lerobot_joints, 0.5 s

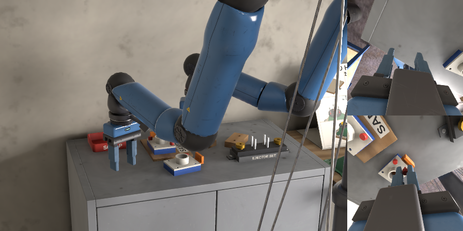R joints -18 13 92 0 -106 65, 493 -79 989, 0 0 -100, -73 -68 1, 13. L joints -6 15 86 0 -101 5, 529 172 972, 0 0 -100, 0 -100 0, 49. Torso joints 845. Base. Camera -636 1055 1639, 69 -64 -34, -68 -74 0
{"right_j1.pos": -18.4, "right_j2.pos": 13.4, "right_j3.pos": 91.8, "right_j4.pos": -0.1, "right_j5.pos": -105.5, "right_j6.pos": 65.3, "right_grip.pos": 13, "left_j1.pos": -5.7, "left_j2.pos": 15.5, "left_j3.pos": 85.8, "left_j4.pos": -0.2, "left_j5.pos": -101.4, "left_j6.pos": 5.4, "left_grip.pos": 52, "t1.pos": 845.0, "forward.pos": 0.0, "left.pos": 0.0, "turn_left.pos": 0.0}

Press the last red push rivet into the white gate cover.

{"right_j1.pos": -29.0, "right_j2.pos": 16.9, "right_j3.pos": 84.1, "right_j4.pos": 0.3, "right_j5.pos": -101.2, "right_j6.pos": 76.0, "right_grip.pos": 0, "left_j1.pos": -5.7, "left_j2.pos": 15.5, "left_j3.pos": 85.8, "left_j4.pos": -0.2, "left_j5.pos": -101.4, "left_j6.pos": 5.5, "left_grip.pos": 52, "t1.pos": 845.0, "forward.pos": -0.1, "left.pos": 0.0, "turn_left.pos": 0.0}
